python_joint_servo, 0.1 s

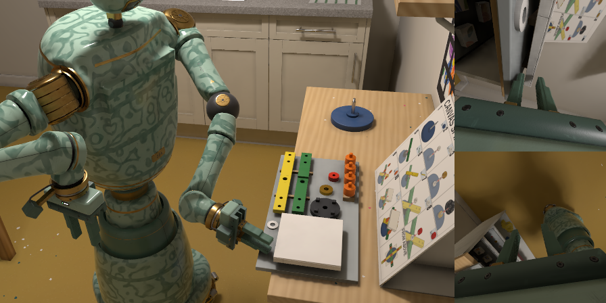R joints 121 97 -103 131 -129 124 -104, 313 -419 171, 0 0 -100, -100 -9 0, 40. L joints 71 -21 -114 53 18 -93 -127, 588 -147 39, 99 -2 -15, 15 0 99, 22. Torso joints 311. Base. Camera 966 -857 870, -45 68 -57, 85 53 -5
right.servo_j([2.116, 1.701, -1.795, 2.286, -2.243, 2.159, -1.815])
right.gripper.move(0.040)
left.servo_j([1.240, -0.359, -1.993, 0.919, 0.317, -1.625, -2.220])
left.gripper.move(0.022)
torso.move(0.311)
base.move(0.000, 0.000, 0.000)

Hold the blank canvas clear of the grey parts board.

left.servo_j([1.238, -0.395, -2.009, 0.802, 0.288, -1.514, -2.247])
base.move(0.000, 0.000, -0.001)
